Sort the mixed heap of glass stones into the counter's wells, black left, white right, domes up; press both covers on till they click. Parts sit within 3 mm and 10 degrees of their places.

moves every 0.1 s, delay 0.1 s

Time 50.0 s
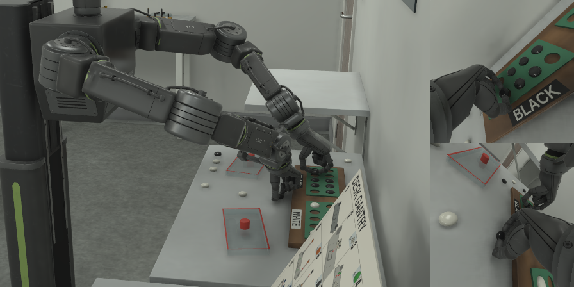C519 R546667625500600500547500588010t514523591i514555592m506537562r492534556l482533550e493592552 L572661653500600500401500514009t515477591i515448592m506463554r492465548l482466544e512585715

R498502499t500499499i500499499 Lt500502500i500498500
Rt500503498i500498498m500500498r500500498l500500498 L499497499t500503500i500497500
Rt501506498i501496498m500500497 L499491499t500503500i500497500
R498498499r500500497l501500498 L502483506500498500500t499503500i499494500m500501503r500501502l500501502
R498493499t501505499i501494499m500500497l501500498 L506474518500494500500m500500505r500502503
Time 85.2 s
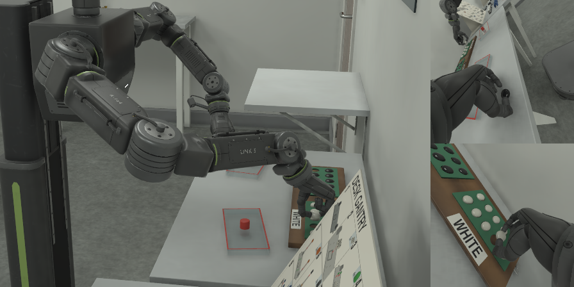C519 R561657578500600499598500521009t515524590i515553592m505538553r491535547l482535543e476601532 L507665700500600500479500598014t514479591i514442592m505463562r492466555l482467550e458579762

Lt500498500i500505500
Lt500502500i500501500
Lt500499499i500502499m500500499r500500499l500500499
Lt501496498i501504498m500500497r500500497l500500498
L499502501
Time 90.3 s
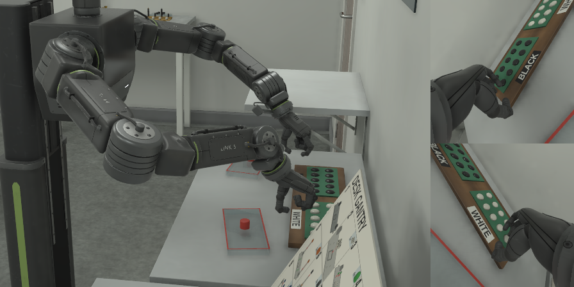C519 R547653575501600500596499527017t514519590i514559591m505537561r492534553l482533548e468599523 L557653668501600500415501552017t514481591i514440591m505464561r491466554l482466548e497589737

R442500492500493501500l500500501 L438500525500507501500e459490535
R443501493500493501500r500500501l500500501 L439501524500507501500r500500501
R453503494500494501500 L449503520500506501500l500500501
R465505496500495501500 L462505515500505501500
R480507498 L478507509
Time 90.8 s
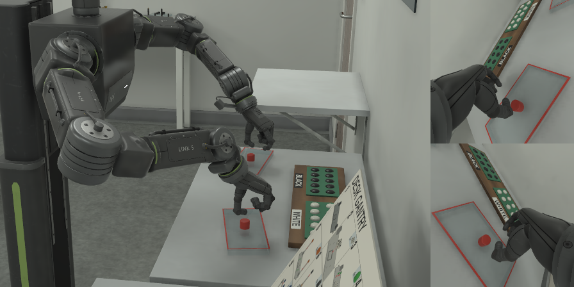C519 R525653573501600500593499536016t514519590i514559591m505537562r492534555l482532550e451595513 L533653678501600500420501560017t514481591i514440591m505463562r491466556l482466549e479585752

R491506499 L490506504l501501500
R497504500 L497504501
Ll501501500
hold
hold
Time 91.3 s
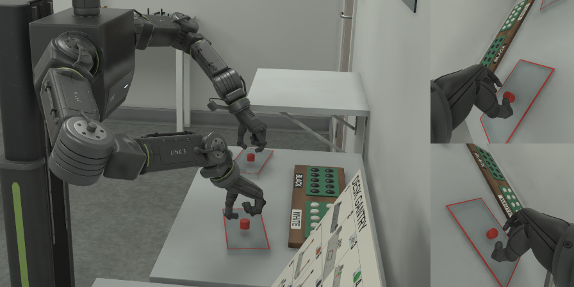C519 R521656572500600500593500538016t514519590i514559591m505537562r492534555l482532550e447595512 L530656679500600500421500561017t514481591i514440591m505463562r491466556l482467550e476585754

R500499506 L499510502
R502499511 L500519503t500497500i500503500
R502501511 L500522504t501495500i501505500
R501505506 L500518502
R500511502 L499510501i501505500
R499517500t500503500i500498500 Lt500498500i500505500
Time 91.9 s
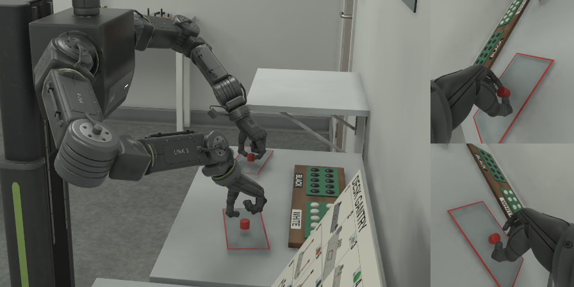C519 R522656575500600500593500538016t514519590i514559591m505537562r492534555l482532550e450596513 L530662680500600500421500561011t514478591i515444592m505463562r491466556l482467550e476587754

R499518500t501505500i501496500e503505503 Lt500501499i500501499
R499516500 Lt500497498i501504498m500500499r500500498l500499499
R499510501i500496500 Lt500493497i501507496m500500497l500500498
R499505500t500499500i500496500 Lt500491497i501508496r500500497
Ri500499500 L499495500t501490496i502510496m500500497l501500498
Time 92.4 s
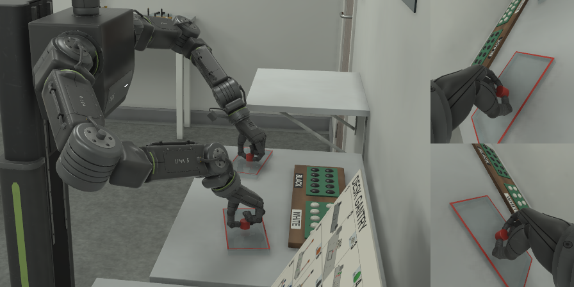C519 R522663576500600500593500538010t515523590i515555591m505536562r492534555l482532550e450599514 L530663680500600500421500561009t514477590i515447591m506463560r491466554l482467549e477588753

Rt500503499i501497499m500500499r500500499l500501499 L501489499m500500497r500500498l501499498
Rt500508497i501494497m500500497r500500497l501500498 L510477491500499500500r500500498
R499500500t501509497i501492497 L520470483500498500500m500500498r500500498l500500498
R499495500t501510497i501491497m500500497l501500498 L530474474501497500500
R502488500m500500497r500500498l501500498 L537484468500496500500t501491496m500500498r500500498l500500498e538503474
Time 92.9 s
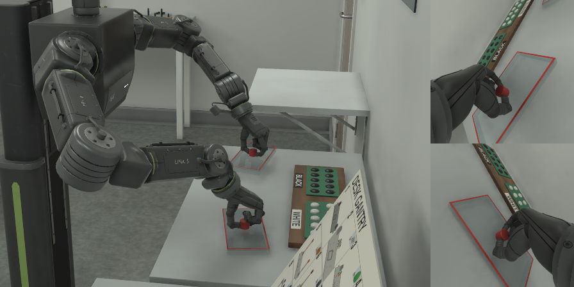C519 R522663576500600500593500538009t514524590i515554591m505536559r492534553l482533548e450599514 L533657678500600500420500560009t515476590i516447592m506463556r492466551l483466546e478587753

R514477503501502500500t501510496i502490496r500500498 L541493465500496500500
R529470507500504500500m500500497r500500498l500500498 L542497465500496499500
R545474511500506500500 L542498465500496499500m500499499r500499498l500499499
R555484514500506500500m500500498r500500498l500500498 L542499465500496499500
R561493515500507499500 L542499465500495499500
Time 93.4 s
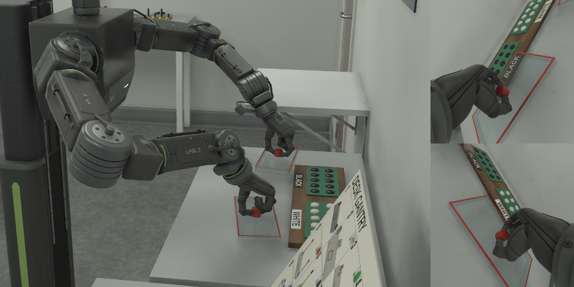C519 R530655577500600500594500534008t514524590i515554592m505537555r492533551l482533546e456598516 L550653664500600500417500556009t515476590i516447592m506463554r492466549l482466544e495589740

R562497515500507499500t501510496m500501498r500501498l500501498e547506535 L542499465500495499500e531504456
R562498515500507499500e546503538 L541499465500496499500
R560498515500506499500 L540499466500496499500
R549500513500506499500 L533501472
R536502510500505499500r500501499l500501499 L524502479500497499500
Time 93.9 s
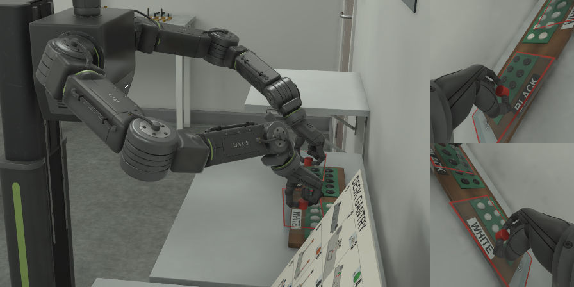C519 R557653583499600500597501525009t514524591i515554592m505537553r492534548l482534544e476600531 L568653648499600501414499551009t515476590i516447592m506462553r492466548l482466543e507591721

R520504505 L513504488
R508504502 L505504495
R501503501
Rr499501499
R499500500
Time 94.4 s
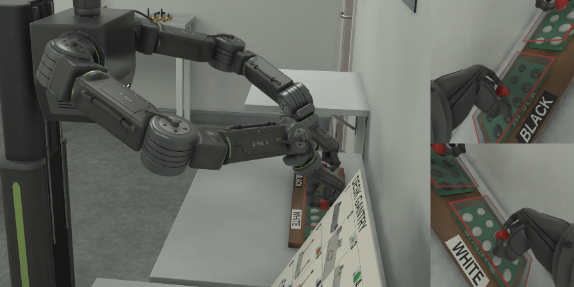C519 R567655586500600501598500521009t514524591i515554592m505537553r492535547l482535543e482601538 L575655643500600501412500548009t515476590i516447592m506462553r492466548l482466543e511593713

hold
hold
hold
R499502500500501499500 L499503501499499500500
R499505500499502499500 L500506501499498500500
R499507500 L500508501
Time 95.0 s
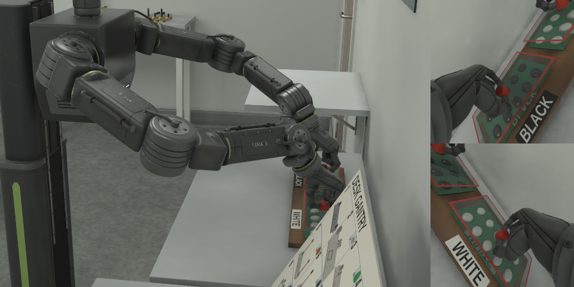C519 R567656586500600500598500520009t514524591i515554592m505537553r491536547l482535543e482601538 L575656643500600500412500548009t515476590i516447592m506462553r492466548l482466543e511593713

R499507500 L500507501
R499506500 L499505500
R499504500 L499504500
R499502500 L499506500
L499508500
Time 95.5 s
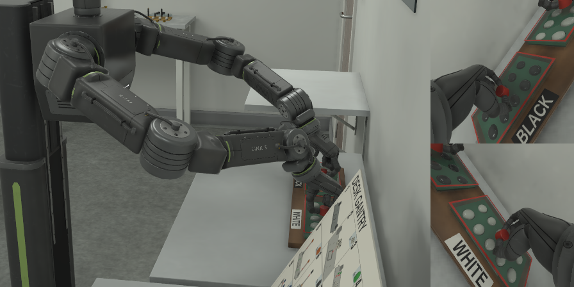C519 R567659585501600500598499519009t514524591i515554592m505537553r491536547l482535543e482603539 L575659643500600500412500547009t515476590i516447592m506462553r492466548l482466543e510595712

R499500500 L499510500
L499514500t502491497r500499499l500499499
L499516500
R500501500 L499517501t501491497
R500504500
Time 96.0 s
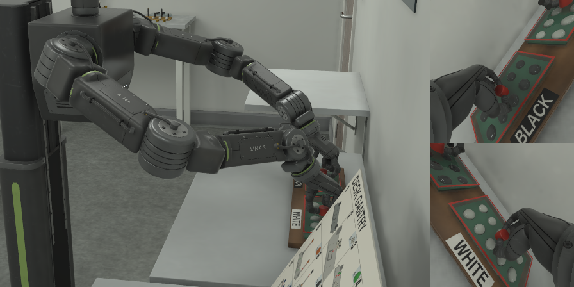C519 R567658586501600500598499519009t514524591i515554592m505537553r491536547l482535543e482603540 L576660643501600499412501547010t515476589i516446590m506462553r492465547l482465542e510596712

R500508500 L499515500
R500510500 L499510500
R500513500500500501500 L499504500
R500515500 L499500500
R500516500 L499496500e501493502
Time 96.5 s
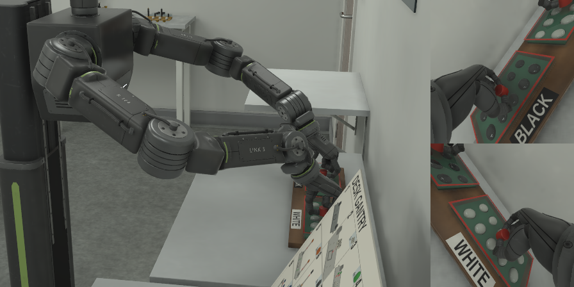C519 R567660586501600500598499519009t514524590i515554591m505537553r491536547l482535543e482603540 L575660643501600499412501547010t515476589i516446590m506462553r492465547l482465542e510596711

R499515499 L499495499e501494501
R499514499
R499508499 L500497499
R499503499
R499498500
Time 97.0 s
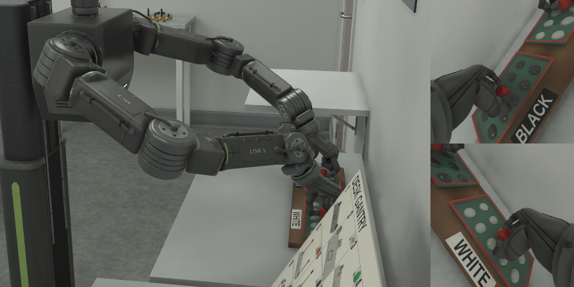C519 R567660585501600500598499519009t514524589i515554590m505537553r491536547l482535543e482604540 L575659643500600500412500547009t515476590i516446592m506462553r492465547l482465542e511595712

R499495500
R499494500
R499494500
hold
hold
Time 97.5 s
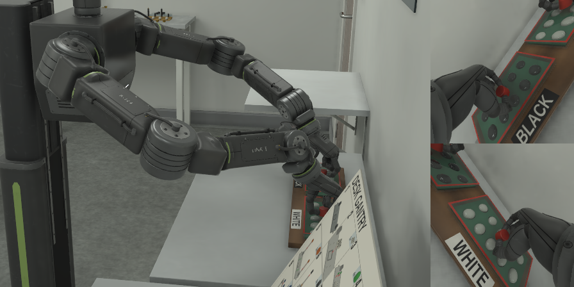C519 R567659585500600500598500519009t514524591i515553592m505537553r491536547l482535543e482603540 L575659643500600500412500547009t515476591i516447592m506462553r492465547l482465542e510595712

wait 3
R499498500t501506497i501495497 L499499500t500495498i500506497
R499499500t500500499i500499500 L499500500t500500499i500501500
Rt500499500i500501500 Lt500501500i500499500
R499498500t500498500i500502500 L499499500t500502500i500498500
R499494500t500498500i500502500 L498495500t500502500i500497500
R498489500t499497500i499503500 L498490500t500503500i500497500
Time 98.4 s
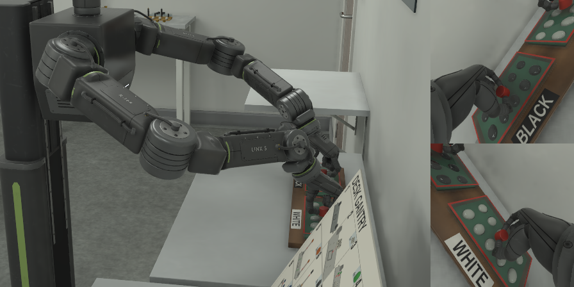C519 R567659585501600500598499519012t515521592i515555592m505537553r491536547l482535543e482603540 L576659643500600500412500547012t515478591i516445592m506462553r492465547l482465542e510595712

R498483500t499496499i499505499m500499504r500499503l500500502 L499483500t499504500i499495500m500501503r500501503l500501503
R498479500t499499499i499503499m500499506l500499503 L499478500t499502499i499497499m500500505l500501502
R498480500t499495499i499507499m500499506r500499506l501498505 L498479501t498506500i498493499m500500505r500501506l501502504
R494482499t500495500i499507500m500500505l500499502e500490494 L494482503t499505500i499493500m500500505l500501502
R478479495t500495500m500500504l500500501 L480479510i499495500m500501504l501502503
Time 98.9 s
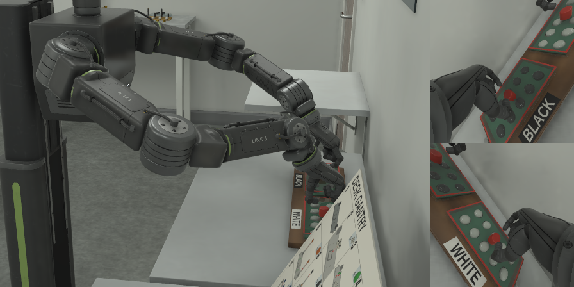C519 R567651585501600500598499519020t513516590i514562591m505536559r491534552l482533547e482600538 L575652643500600500412500547021t513484591i514438592m506462558r492466552l482466546e511592714

R460475491r500500502l500500501 L464475519m500501503r500500502l501501502
R447472488 L451472525r500500502l501501502e481485542
R444474488 L449474526m500500501e479483541
R459482491r500500501l501500501 L462482519l500500501e484489528
R477491495l501500501 L479491510
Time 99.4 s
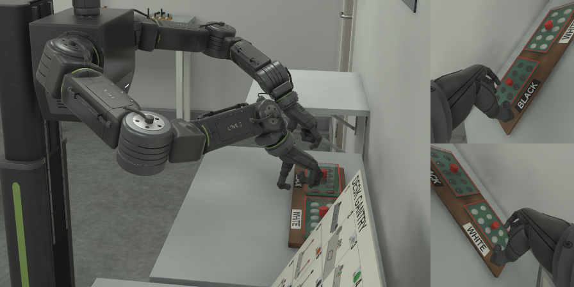C519 R550641582501600500598499519026t513513591i513566592m505536562r491534554l482533548e473596526 L560641652501600500412501547025t513487591i513435592m506463562r492466555l483468549e505586728

R492499498l500500501 L493499504
R498503499r500499501l500500502 L498503501l500500501
hold
L498501500
hold
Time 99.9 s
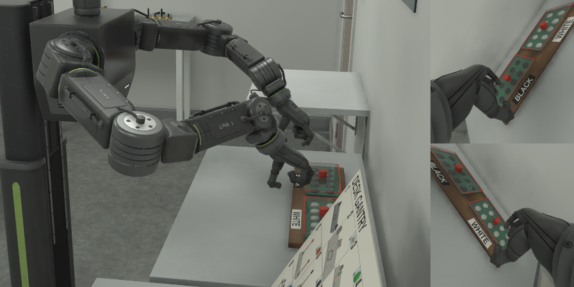C519 R547641581500600500598500519026t513513590i513566592m505536562r491534556l482533550e469595523 L557641653500600500412500547025t513487591i513435592m506463562r492466555l482468550e502586732

Ll500499500
hold
hold
hold
hold
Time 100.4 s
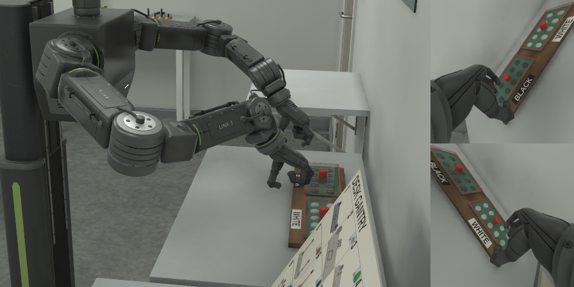C519 R546641581500600500598500519026t513513590i513566592m505536562r491533556l482533550e469595523 L557641653500600500412500547025t513487591i513435592m506463562r492466555l482467550e502586732

hold
hold
hold
hold
hold
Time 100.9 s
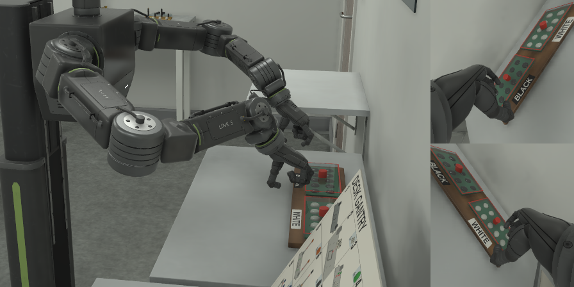C519 R546641581500600500598500519026t513513590i513566592m505536562r491533556l482533550e469595523 L556641653500600500412500547025t513487591i513435592m506463562r492466555l482467550e502586732

done
